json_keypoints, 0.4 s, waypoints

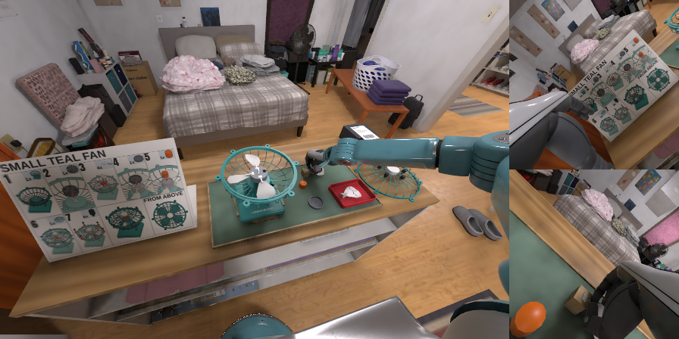R 585 -371 31, 5 0 -100, 100 0 5, 0, tips 18 39 106, 19 54 108, 7 43 74. L 300 427 317, 0 0 -100, -100 0 0, 96, tips 15 12 123, 21 -106 124, 4 -106 125. Base. Head -14 46. Camera 160 -20 549, 68 -17 -72, -25 -97 0
{"right": {"points": [579.1, -370.9, 150.7, 574.7, -371.3, 30.4, 594.7, -371.3, 31.3], "thumb": [17.6, 38.6, 106.1], "index": [18.8, 53.9, 108.0], "middle": [6.7, 43.4, 73.6]}, "left": {"points": [300.2, 426.6, 437.0, 242.2, 426.6, 317.0, 358.2, 426.6, 317.0], "thumb": [15.1, 12.0, 123.1], "index": [21.2, -105.6, 124.2], "middle": [4.1, -106.2, 125.3]}, "base": [0.0, 0.0, 0.000], "head": [-0.250, 0.799]}

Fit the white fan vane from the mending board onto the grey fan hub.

{"right": {"points": [579.8, -371.0, 156.5, 575.4, -371.4, 36.1, 595.4, -371.4, 37.1], "thumb": [18.7, 43.5, 103.8], "index": [19.9, 48.7, 105.7], "middle": [6.7, 43.5, 68.4]}, "left": {"points": [300.0, 426.7, 437.0, 242.0, 426.7, 317.0, 358.0, 426.7, 316.9]}}
